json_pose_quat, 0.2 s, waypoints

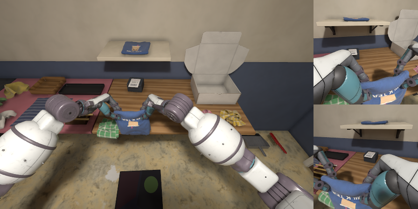R 652 68 985, 5 56 -83, 100 4 8, 6, tips 20 40 154, 30 67 155, 6 67 155. L 651 191 989, 7 -55 -83, -100 2 -9, 7, tips 19 -38 154, 29 -65 155, 5 -65 155. Base. Head 0 43. Camera 165 0 1504, 73 0 -68, 0 -100 0
{"right": {"position": [0.652, 0.068, 0.985], "rotation": [0.183, -0.655, -0.696, -0.230], "gripper": 0.006, "thumb": [0.020, 0.040, 0.154], "index": [0.030, 0.067, 0.155], "middle": [0.006, 0.067, 0.155]}, "left": {"position": [0.651, 0.191, 0.989], "rotation": [0.175, 0.662, -0.691, 0.232], "gripper": 0.007, "thumb": [0.019, -0.038, 0.154], "index": [0.029, -0.065, 0.155], "middle": [0.005, -0.065, 0.155]}, "base": [0.000, 0.000, 0.000], "head": [-0.001, 0.752]}

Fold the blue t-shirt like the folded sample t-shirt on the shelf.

{"right": {"position": [0.652, 0.067, 0.985], "rotation": [0.183, -0.655, -0.696, -0.229], "gripper": 0.000, "thumb": [0.023, 0.058, 0.149], "index": [0.029, 0.055, 0.150], "middle": [0.006, 0.061, 0.153]}, "left": {"rotation": [0.175, 0.662, -0.691, 0.231], "gripper": 0.000, "thumb": [0.023, -0.057, 0.149], "index": [0.029, -0.053, 0.151], "middle": [0.006, -0.058, 0.152]}, "head": [-0.003, 0.752]}
